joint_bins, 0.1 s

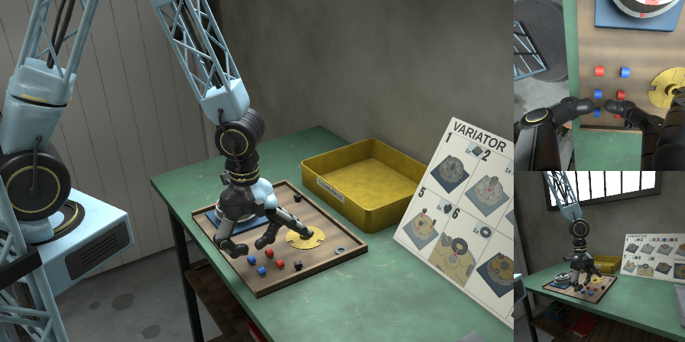R joints 22 23 -22 141 26 19 -43, 358 -266 48, -1 1 -100, 92 -40 -1, 16, tips 0 -21 157, 30 125 157, 0 18 160, -30 125 157. Torso joints 466. Camera -338 -911 759, 66 58 -48, 62 -78 -9

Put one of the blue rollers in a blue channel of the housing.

131 130 131 128 130 125 126 26 128 128 128 128 128 128 128 128 128 128 128 128 128
